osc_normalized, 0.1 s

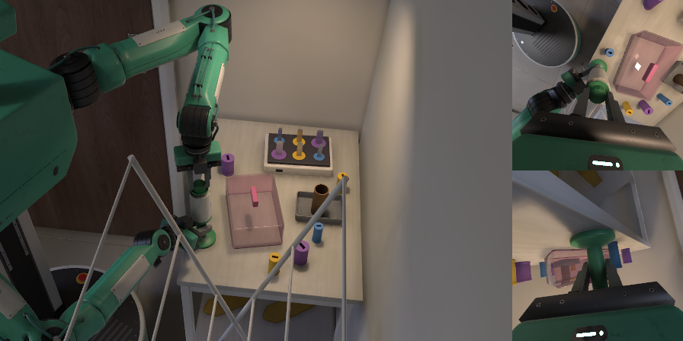R 417 287 54, 12 87 -48, -99 14 0, 29. L 416 283 232, 0 -1 -100, 71 70 0, 31. Base. Camera 1033 -545 1334, -33 61 -72, 86 51 3

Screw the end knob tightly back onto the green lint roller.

[0.000, 0.000, 0.000, 0.000, 0.000, 0.000, 0.98, 0.000, -0.001, -0.002, 0.003, 0.001, -0.329, 0.99, 0.000, 0.000, 0.000]
